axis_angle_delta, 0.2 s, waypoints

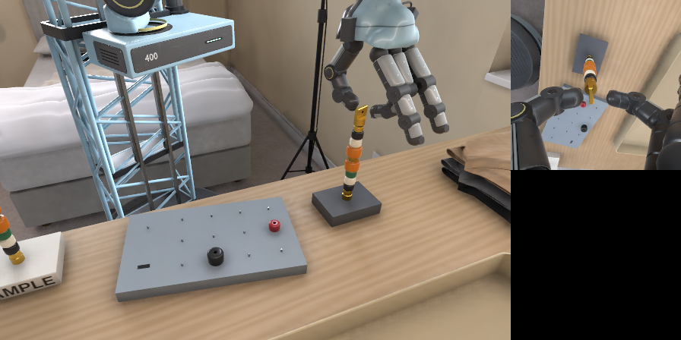R 706 -2 218, 6 -2 -100, 97 -24 7, 29, tips 0 -28 158, 30 114 165, 0 24 160, -30 114 165. Camera 929 -522 466, -56 61 -56, 75 66 -2

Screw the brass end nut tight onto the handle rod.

position: 0.2 0.0 0.3; gripper: 4.9; thumb: 0.0 -1.0 0.3; index: 0.0 0.9 -0.7; middle: 0.0 1.2 0.3; ring: 0.0 0.9 -0.7
